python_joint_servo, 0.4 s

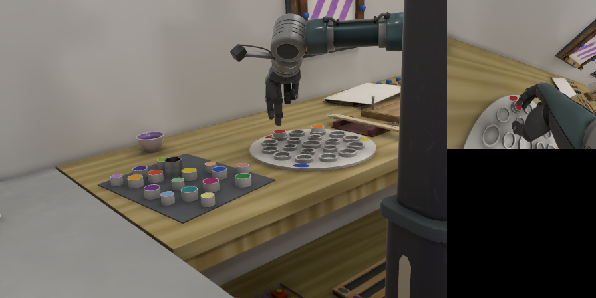R joints 18 29 -51 100 -6 -77 76, 504 -116 77, 6 -1 -100, 92 -38 6, 33, tips 15 23 124, 24 70 125, 7 71 125, -10 40 66, -21 39 59. Torso joints 872. Base. Camera -471 439 372, 87 -37 -31, -41 -91 -7
arm.servo_j([0.321, 0.510, -0.882, 1.743, -0.109, -1.335, 1.330])
arm.gripper.move(0.033)
arm.move_thumb(0.015, 0.023, 0.124)
arm.move_index(0.024, 0.070, 0.125)
arm.move_middle(0.007, 0.071, 0.125)
arm.move_ring(-0.010, 0.040, 0.066)
arm.move_little(-0.021, 0.039, 0.059)
torso.move(0.872)
base.move(0.000, 0.000, 0.000)

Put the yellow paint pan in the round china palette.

arm.servo_j([0.329, 0.246, -0.973, 1.677, -0.263, -1.551, 1.429])
arm.move_middle(0.007, 0.070, 0.125)
arm.move_ring(-0.010, 0.040, 0.067)
